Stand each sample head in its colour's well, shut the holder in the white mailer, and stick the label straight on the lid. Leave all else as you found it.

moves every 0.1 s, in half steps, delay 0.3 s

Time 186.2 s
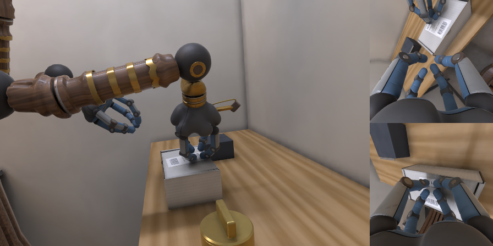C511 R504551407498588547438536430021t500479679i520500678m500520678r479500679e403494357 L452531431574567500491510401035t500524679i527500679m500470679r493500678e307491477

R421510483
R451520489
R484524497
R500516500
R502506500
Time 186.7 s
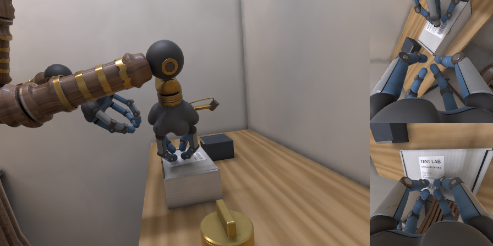C511 R488549404499588547438536430022t500479679i521500679m500521679r479500679e388499350 L452531431574567500491509401035t500524679i527500679m500470679r493500678e307491477

Rm501501501
R498504500i504500502
Rm502502502
Ri505500502
R498500500m503503502
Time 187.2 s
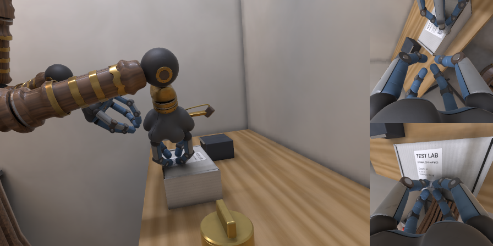C511 R486552403498588547438536430020t500479679i518500678m499519678r479500679e386499349 L452531431574567500491510401035t500524679i527500679m500470679r493500678e307491477

R498484498i506500503m503504502
R499464490m503504502
R502444466504504500500i501500500m500501500
R506434441510510499500i498500499
R509436425514512497500m498499499
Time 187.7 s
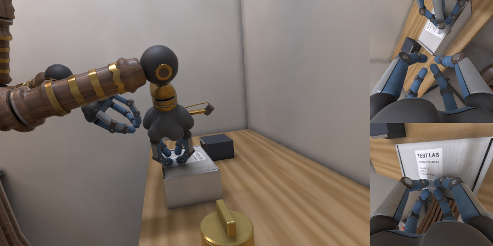C511 R486550403498588547438536430022t500479679i523500680m501521679r479500679e386499349 L452531431574567500491510401035t500524679i527500679m500470679r493500678e307491477

R512440417514514497500
R514444417514514497500
R513448423514512499500
R508460441510510499500
R505472462506506498500
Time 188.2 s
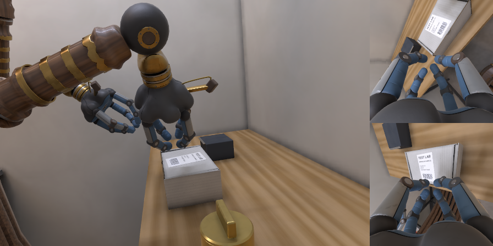C511 R489533385505583556432544441022t500479679i521500679m500521679r479500679e385500345 L452531431574567500491510401035t500524679i527500679m500470679r493500678e307491477

R501486480504502500500
hold
hold
hold
hold
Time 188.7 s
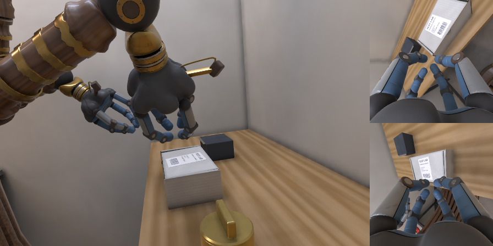C511 R491525374510579561429549449022t500479679i521500679m500521679r479500679e385500343 L452531431574567500491510401035t500524679i527500679m500470679r493500678e307491477

R498498500
hold
hold
hold
hold
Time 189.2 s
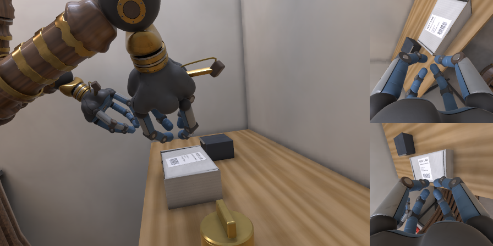C511 R491525374510579561429549449022t500479679i521500679m500521679r479500679e386500343 L452531431574567500491510401035t500524679i527500679m500470679r493500678e307491477

hold
hold
hold
hold
hold
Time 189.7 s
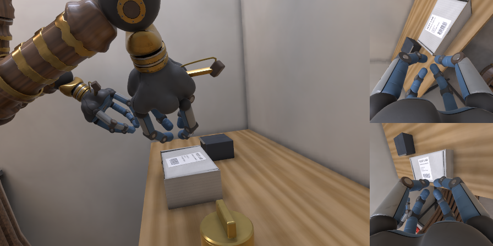C511 R491525374510579561429549449022t500479679i521500679m500521679r479500679e386500343 L452531431574567500491510401035t500524679i527500679m500470679r493500678e307491477

done
